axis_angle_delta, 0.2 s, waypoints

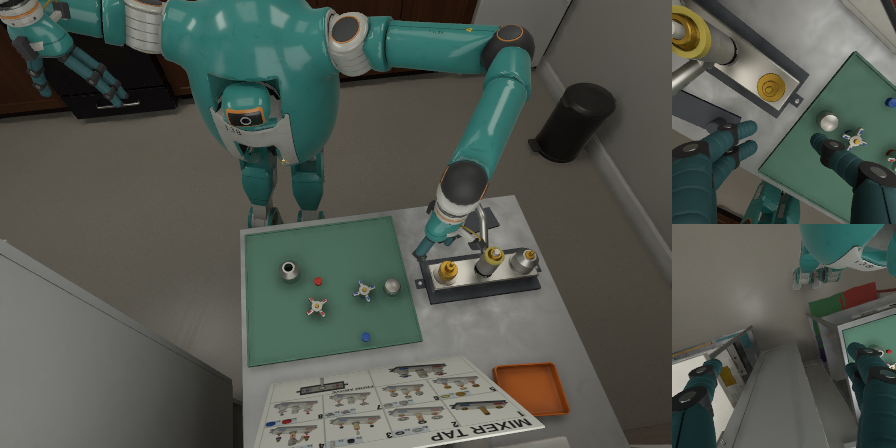R 288 -247 390, 0 0 -100, 0 100 0, 126, tips 0 -75 146, 12 74 147, -12 74 147. L 403 458 141, -1 0 -100, 75 -67 -1, 55, tips 0 37 146, 12 -36 146, -12 -36 146. Base. Camera 795 306 877, -50 -7 -86, -13 99 -1

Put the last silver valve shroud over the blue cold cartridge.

right position: 0.1 -0.1 -0.1; rotation: 0.30 0.95 -0.02 0.1
left position: 0.6 -5.0 -1.0; rotation: 0.26 -0.96 -0.14 0.1; gripper: 5.5; thumb: 0.0 -0.1 0.0; index: 0.0 0.0 0.0; middle: 0.0 0.0 0.0
base: 0.0 0.0 0.0
